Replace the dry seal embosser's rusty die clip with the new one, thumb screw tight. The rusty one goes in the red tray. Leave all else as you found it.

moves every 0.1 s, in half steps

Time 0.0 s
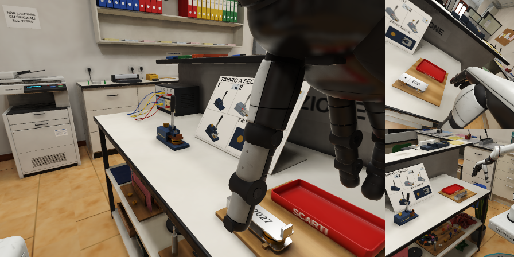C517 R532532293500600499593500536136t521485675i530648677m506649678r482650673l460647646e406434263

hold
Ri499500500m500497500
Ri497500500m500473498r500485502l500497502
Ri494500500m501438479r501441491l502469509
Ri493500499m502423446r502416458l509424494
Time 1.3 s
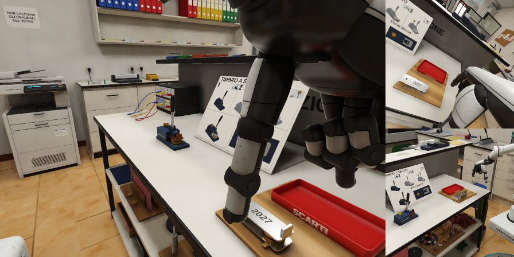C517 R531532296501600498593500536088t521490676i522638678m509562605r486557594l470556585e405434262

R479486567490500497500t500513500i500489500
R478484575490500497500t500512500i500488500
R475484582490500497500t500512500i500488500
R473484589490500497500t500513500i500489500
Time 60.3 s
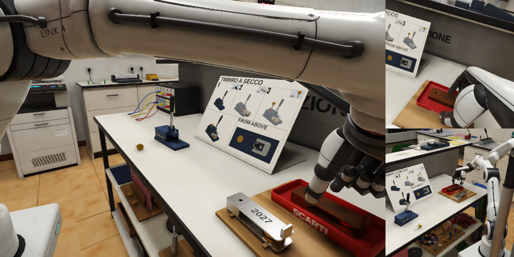C517 R563558331485594530588499547034t521528677i521604678m509562605r486558593l470556582e445490317

R413490472500498503500m500500501
R411494473
R414500473501496504500l501499501
R430508479
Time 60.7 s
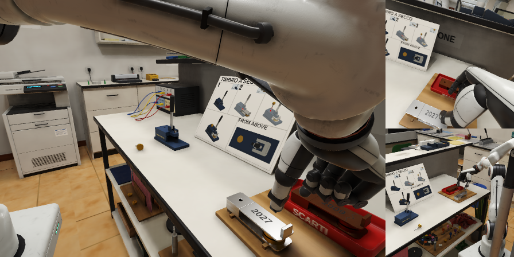C517 R544557326485594530588499548033t521529677i521604678m509562605r486557594l470556584e431479318

R452516485
R473514493498498504500
hold
hold
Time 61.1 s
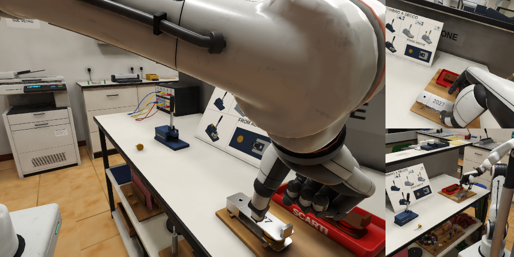C517 R538559323484594530588500548033t521529677i521604678m509562605r486557594l470555585e427477318

hold
hold
R491514519500498500500t501497500i500503500
R483530534
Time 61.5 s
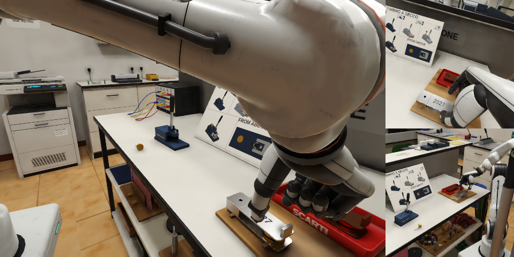C517 R537560325482594529587501549034t521528677i521604678m509562605r486557594l470555585e427477318

R483538532500498500500
R490538520t500499500
R494538509
R497534502
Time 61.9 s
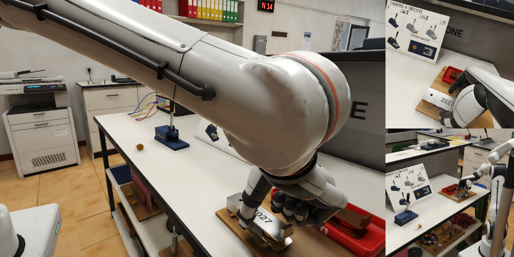C517 R535569330482594529587501550037t522526677i521607678m509562606r486557594l470555585e427477319

R497520500
hold
hold
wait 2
Rt500506500i500495500
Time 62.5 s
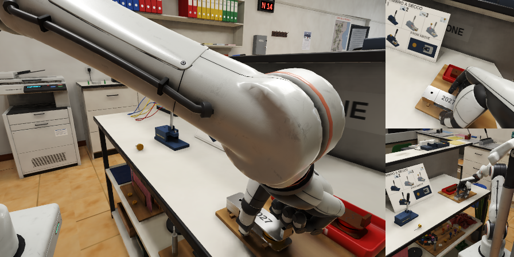C517 R535572330482594529587501550037t522526677i521607678m509562606r486557594l470555585e427477319

hold
Rt500506500
Rt500505500i500496500
Rt500504500i500496500
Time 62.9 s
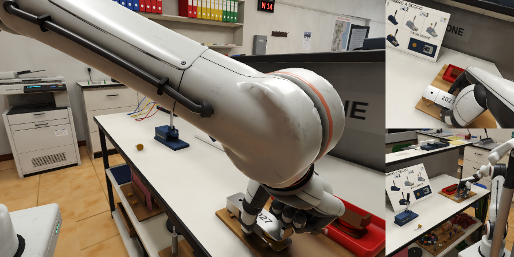C517 R535572330482594529587501550028t522533677i522602678m509562605r486557594l470555585e427477319

Rt500504500i500496500
Rt500504500i500496500
Rt500504500i500496500
Rt500505500i500496500
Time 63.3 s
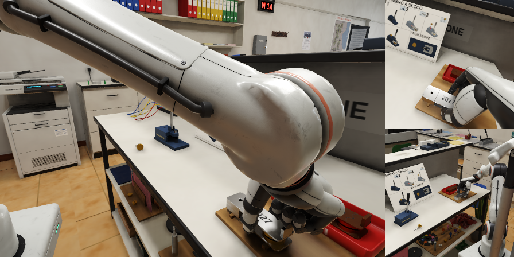C517 R535572330482594529587501550021t521537677i522597678m509562605r486557594l470555585e427477319

Rt500499500i500495500
hold
Ri500495500
Ri499499500
Rt501511498i501492498m500500498r500500499l500501498
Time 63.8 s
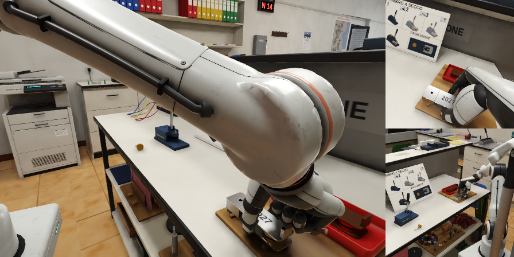C517 R535572330482594529587501550020t521536677i522593678m509562605r486557594l470555585e427477319

Rt501520495i502483495m500499495r500500496l500500496
Rt502527493i504476492l501500496
R498488501t502525493m500500495r500500496l501501496
R498470501t502522494i503481494m500500495r500500496l501501496
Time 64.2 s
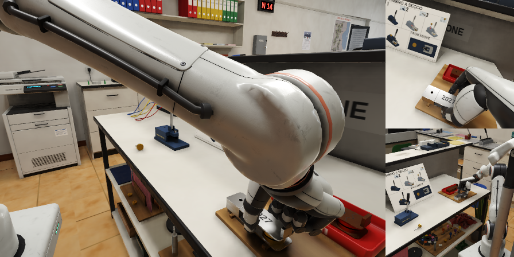C517 R535572330482594529587501550015t521540676i522590677m509561600r486557589l470556580e427477319

R498452501t502518495i502484495r500500496
R500442500t502520494i502482494m500500496r500501496l500501497
R499452498t502523494i503479494m500500496r500501496l500501497
Rt502524493i503478493m500500496r499501496l500501497
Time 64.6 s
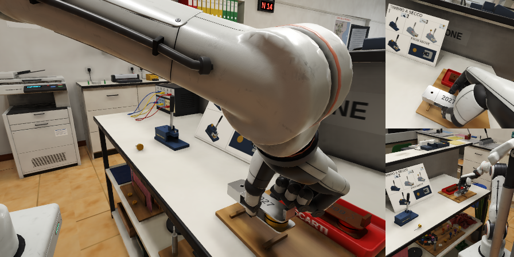C517 R535562330483594529587501550015t521540676i522590677m510562595r486558584l470557576e425476320

R497492500m500500496r499501496l500501497
R498496501m500501497
hold
R496486505m500502498r500502498l500501499
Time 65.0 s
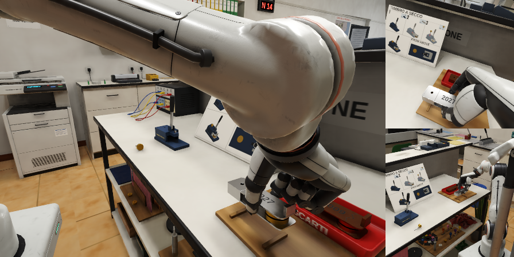C517 R535562330482594529587501550015t521540676i522590677m510562591r486558581l469558573e425476320

R492472516
R484468543503498500500
R472480581503494500500
R463492613501494502500
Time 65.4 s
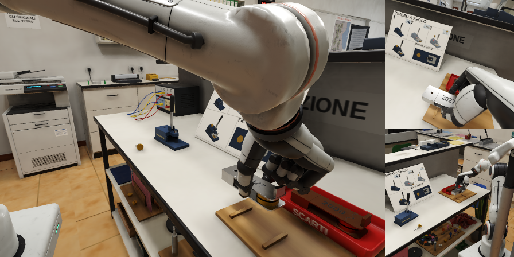C517 R532558339481594530586501551016t521540676i522590677m510564589r486560580l469559573e421474324

R454492632501494502500
R450490642503494500500
R451490644503494500500
R451492644503494500500
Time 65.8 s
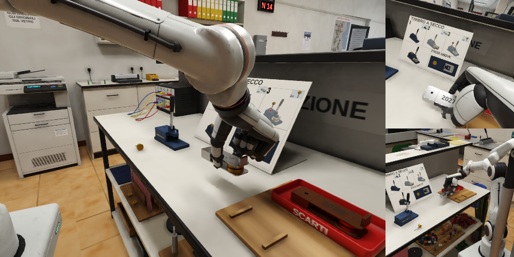C517 R522557370479593529583501555016t521540676i522590677m510564589r486560580l469559573e411470331

R451492644504494502500
R450490642506494501500
R452490646506494501500
R453492640504494499500
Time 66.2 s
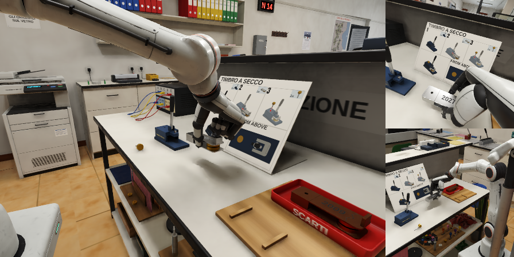C517 R512556401477593529581502559016t521540676i522590677m510564589r486560580l469559573e406469337

R456498630504494499500
R462514604506496501500
R474538566
R483552532
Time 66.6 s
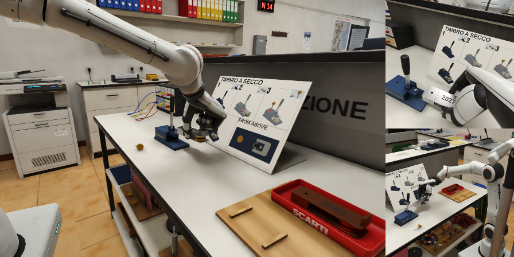C517 R504561424475593529578502562016t521540676i522590677m510564589r486560580l469559572e407469341

R492552513
R495536504
hold
R500498497
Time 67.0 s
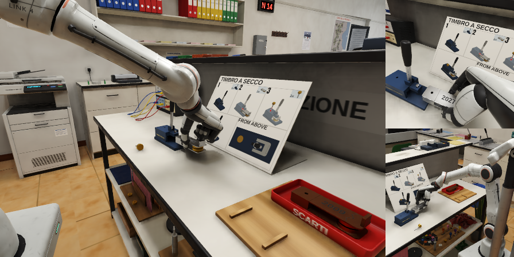C517 R502570427475592530578501562016t521540676i522590677m510564589r486560580l469559572e409470343

R502494496500500500500
R500496497
hold
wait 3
R499494496
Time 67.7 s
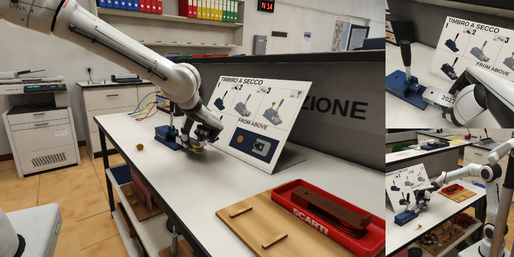C517 R503570427475592530578501562016t521540676i522590677m510564589r486560580l469559572e410470343

hold
hold
hold
R492502503500500500500
R485508511499500498500
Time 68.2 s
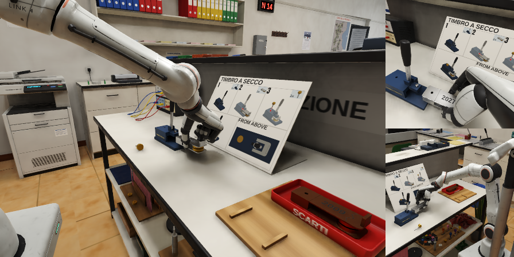C517 R502570427476592529578501562016t521540676i522590677m510564589r486560580l469559572e409470343

R485510511
R490508507500500500500
hold
R497498500
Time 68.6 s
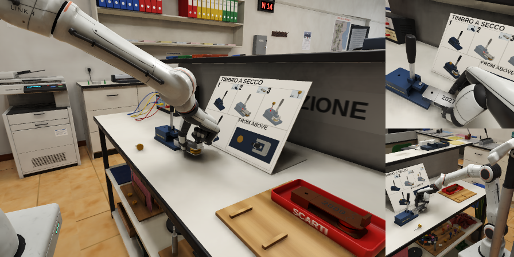C517 R500573429476593528578501562016t521540676i522590677m510564589r486560580l469559572e409470344

hold
hold
hold
R492494503495502496500
R485492511493504493500
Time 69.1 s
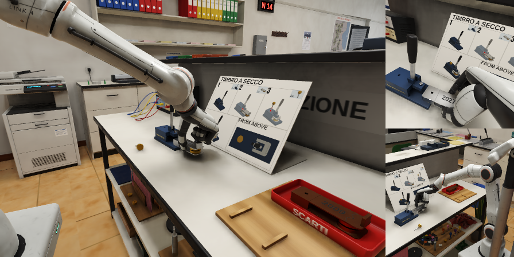C517 R500572429478594527579501561015t521540676i522590677m510564589r486560580l469559572e408470343

R481492518
R482494523498500497500
R480496524
R479496522500500500500
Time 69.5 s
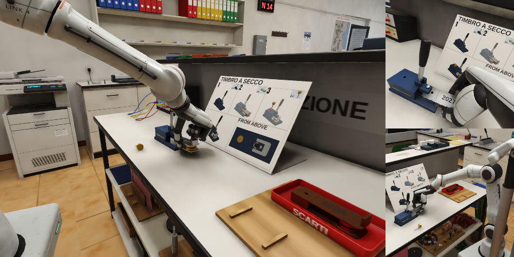C517 R496572434480595525580501561015t521540676i522590677m510564589r486560580l469559572e406469344

R481498521
R484498519
R484498516t504524493r499501499
R485496513
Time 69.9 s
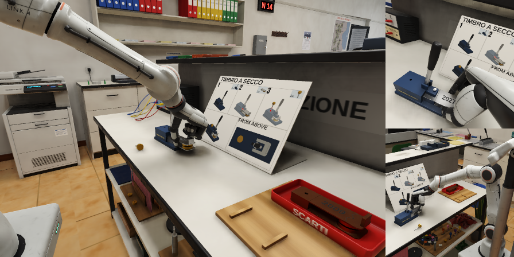C517 R493572439480595525580501561015t521540676i522590677m510564589r486560579l469559572e405469345

R491496509
hold
R499496498
hold
R499498498t503518495i503484495
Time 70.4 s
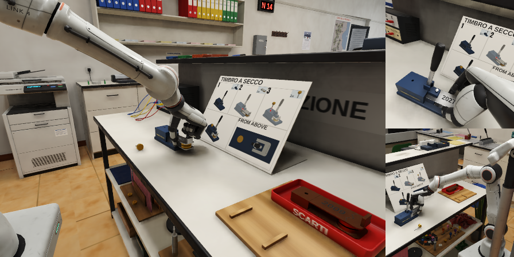C517 R492572440480595525580501561015t521540676i522590677m510564589r485561579l469559572e405469345

Rt501506499i501494499
R497498500t500499500i500501500
Rt500499500
Rt500498500i500501500
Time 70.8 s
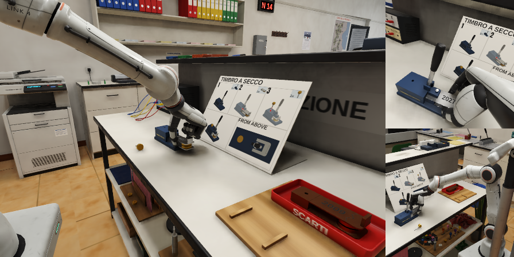C517 R492572440480595525580501561018t521539676i521593678m510564589r485561579l469559572e405469345

Rt500497500i500501500
Rt501493500i500506500m500499502r500499502l500499502
Rt501488500i500511500m500500503r501496504l500500504
R500496497t501489501i500513500m499497510r500498509l500498505
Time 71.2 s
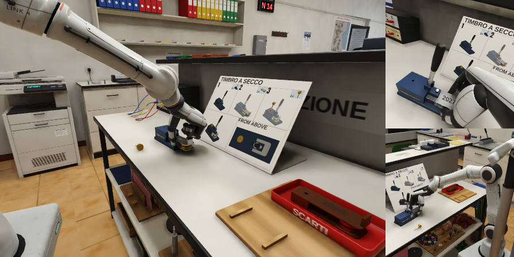C517 R492572440480595525580501561028t521532676i521598678m510563591r486559581l468559574e405469345

R509482486t500496501i500511500m499497511r500499506l502497508
R521468470t500501500i500503500m499499510r500500504
R535470450i500498500m500501506r500500503l500500504
R544482431501502502500i500496500m500501504r500500503l500500503
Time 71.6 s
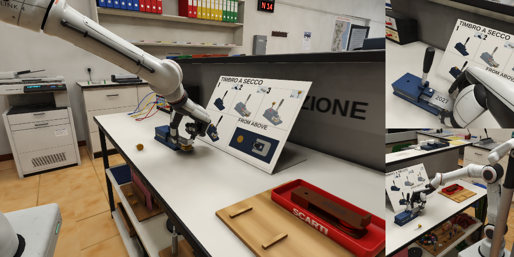C517 R496568434480595525580501560034t522528677i521607678m509561603r486557589l469556582e404469343

R532492428m500501502r500500503
R509498434503500500500r500500503
R482502451r500500503l501499501
R467504467
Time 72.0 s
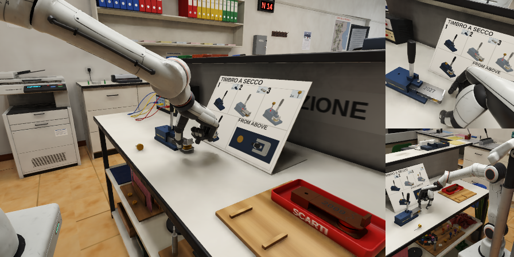C517 R499567420480594528580500560033t521529676i522605678m509562605r486557592l469556584e402468339

R476502483
R491500494
R499500498498500501500m500500501
hold
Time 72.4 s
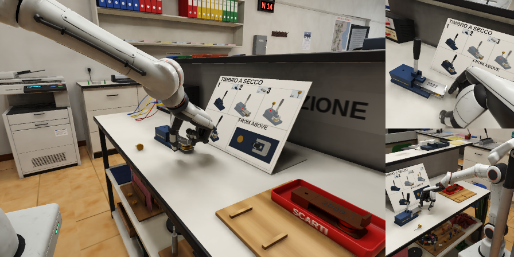C517 R496568418480594527580500560033t522529676i522605678m509562605r486557593l470555585e399468338

hold
hold
R491498509
R486498518
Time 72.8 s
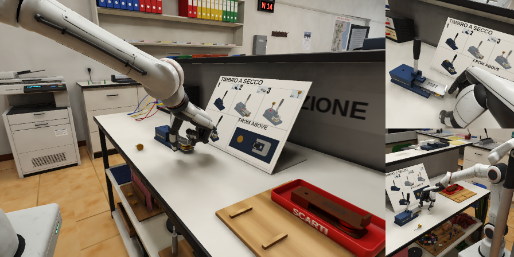C517 R495568419479594527580500560033t521529676i522605678m509562606r486557593l470555585e399468338

R480498524
R478498528
R473498534
R471498535
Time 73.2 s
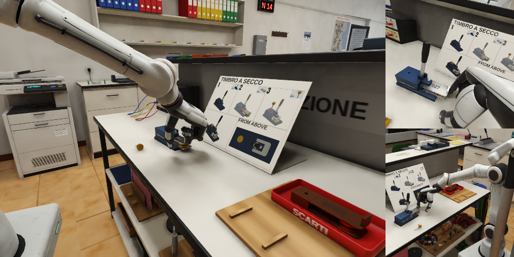C517 R491568425480594527580500559033t522529676i521605678m509562606r486557593l470555585e397467338

R470498534
R472498533
R475500530i501499500
R479500525
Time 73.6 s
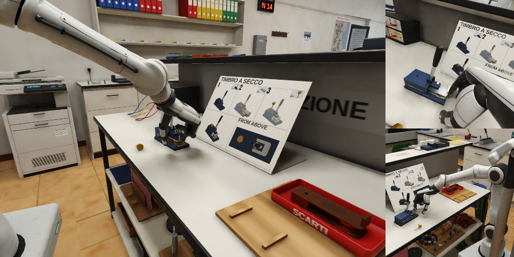C517 R486568432480594527581500559033t522529676i521605678m509562606r486557593l470555585e396467338

R482498520i501498501
R488498514
R493498507
hold
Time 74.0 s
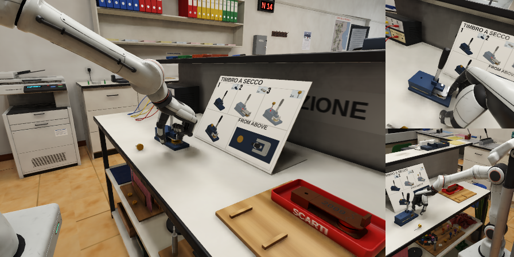C517 R483567435480594527581500559033t522529676i521604679m509562606r486557593l470555585e396467338

hold
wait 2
R506476491t500504500i501493499
R509456479501500502500i501494499
R485452472513502508500t500504500
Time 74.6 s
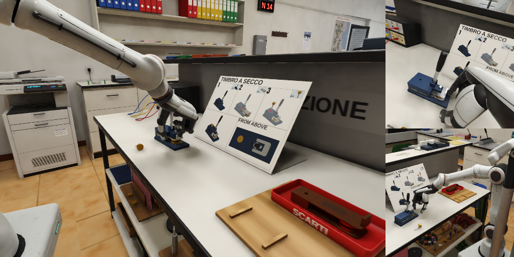C517 R484563433480594527581500559028t522532676i522599678m509562606r486557594l470555585e394467337

R450468472524504517500t500503500
R425488478531504522500t500503500i500496500m500500499
R413504486535506524500t501516496i502483496m500500496r500500497l500501497
R409516489536506526500t500502500i500499500m500501500r500499500l501500500
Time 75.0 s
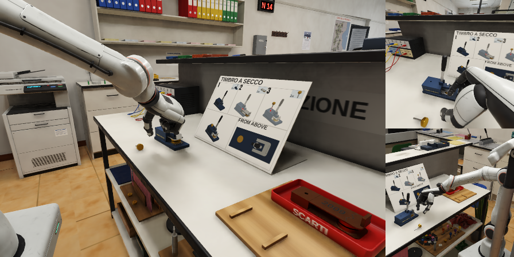C517 R469559430469582548583499556018t522538676i523593677m509562604r486557593l470555584e383467330

R411524490533506525500t501513497i501489497m500500498r500500498l501501498
R444538494522504516500t499492502i498510502m500500503r500500502l500500502
R475548496l500500501
R494534499502498503500
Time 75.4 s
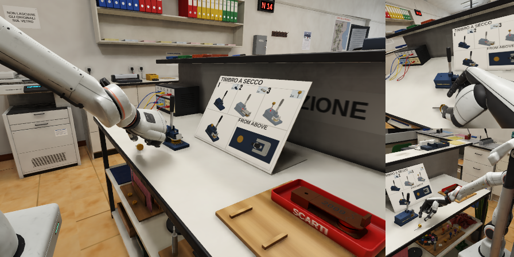C517 R456566430462569561585499553019t522538676i522595677m509562605r486557593l470556584e380467328

hold
hold
hold
hold
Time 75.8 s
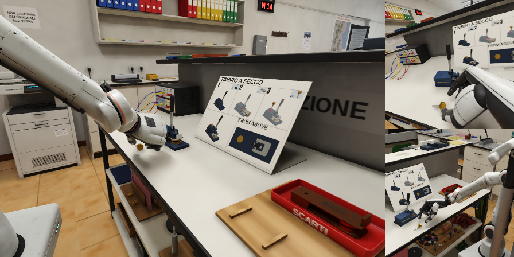C517 R456567430461569561585500553023t521535676i522598678m509562606r486557594l470555585e381467329

hold
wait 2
R500502500
hold
hold
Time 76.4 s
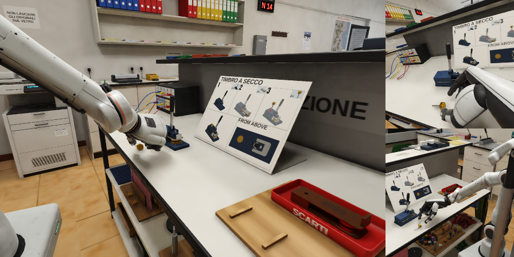C517 R456568430461569561584500554023t521535676i522598678m509562606r486557594l470555585e382467329

R500498497
hold
R497504507500498500500
R489514523500496500500
R485524528500494500500
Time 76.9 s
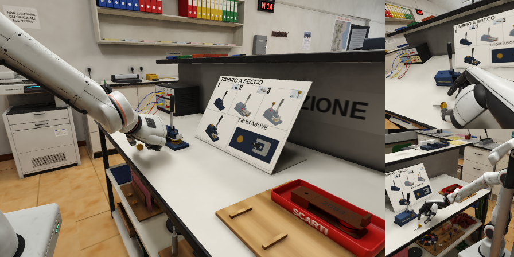C517 R455569432460569561584500555023t521535676i522598678m509562606r486557594l470555585e384467330

R488526521
R492526513500498500500
R493526507
R495520504
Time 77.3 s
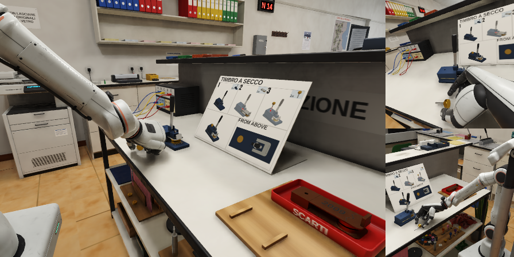C517 R453575436458569559582501557023t521535676i522598678m509562606r486557594l470555585e389467333

hold
hold
hold
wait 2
Rt500505500i500497500
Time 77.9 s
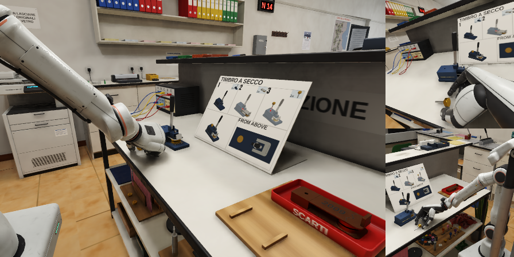C517 R452576436459569560582500557023t521535676i522598678m509562606r486557594l470555585e389467334

hold
Rt500505500i500496500
Rt500504500i500496500
Rt500503500
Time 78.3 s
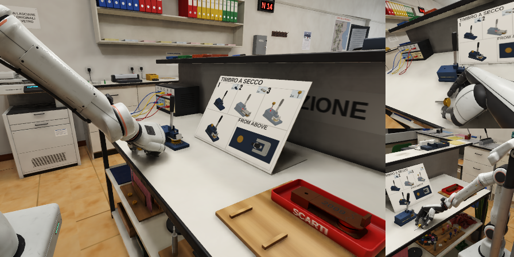C517 R452576436459569560582500557016t522541676i522594678m509562606r486557594l470555585e389467334

Rt500503500i500496500
Rt500503500i500496500
Rt500503500i500496500
Rt500504500i500496500
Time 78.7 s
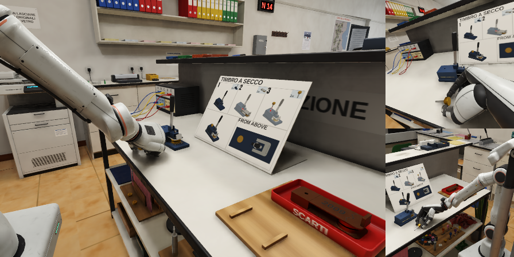C517 R452576436459569560582500557010t522544676i522590678m509562606r486557594l470555585e389467334

Ri499500500
R499494498t500503499i500496499m500500499
R500480497500502500500t501511496i502487496m500500496r500500496l500501497
R502468499t501519494i503479493m500499495l501500496
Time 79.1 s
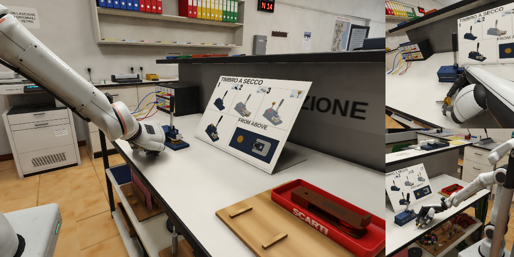C517 R452575436459569560583501556008t522546676i522588678m509562604r486557593l470556584e388467333

R500462500t501521494i503479493m500500495r500500496l501501496
R499470498m500500495r500500496l501501496
R499484498m500500495r500500496
Rt502520493m500500496r500501496l501501497
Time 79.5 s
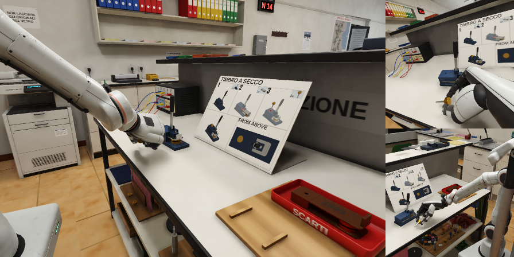C517 R453569436460569560583500556007t521547676i522587678m509562598r486557587l470557579e384467330

Rm500500496r500501496l500501497
Rm500500496r500501496l500501497
R502486499m500500496r500501496l500501497
R501462502500498497500m500500496l500501497
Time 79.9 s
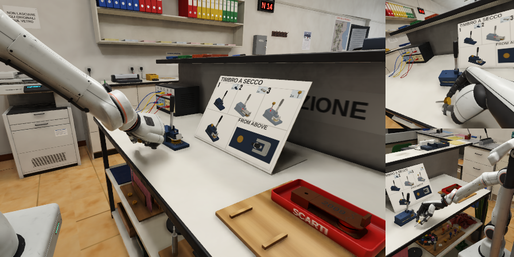C517 R453568436459569560583501556007t521547676i522587678m510562593r486558582l470558575e384467330

R504440509494490485500m500501497r499502498
R508432524482480468500
R512436533475474459500t502520494m500502498r499502498
R512438533474472454500
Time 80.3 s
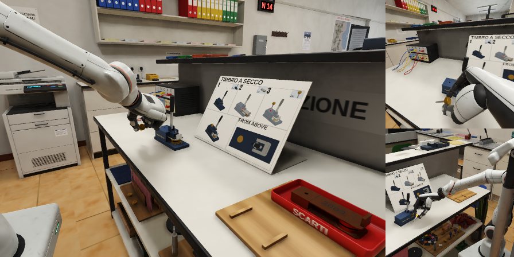C517 R455556440468582546574492566007t522547676i522587678m510563590r486560580l469559573e380467327

R513442528477470455500
R518442522476470453500
R534452495478474456500
R556462455481478464500
